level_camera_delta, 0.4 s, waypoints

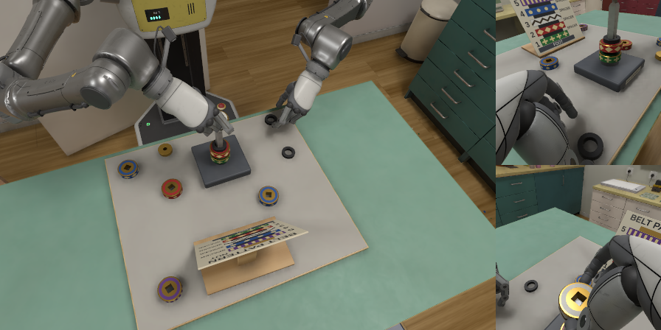R -49 557 468, 36 87 34, 69 -1 -72, 29, tips 14 19 123, 17 80 124, 7 48 68, -11 46 60. L 100 696 610, -49 87 8, 17 0 99, 39, tips 13 -13 128, 16 -89 129, 7 -47 80, -11 -43 71. Base. Camera 1561, 2 84 53, 100 -3 0

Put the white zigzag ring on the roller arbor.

R500526500500500500484t500508499i501492498m500500500r500500500 L500500500t500500500m500500499r500500500 B500500500
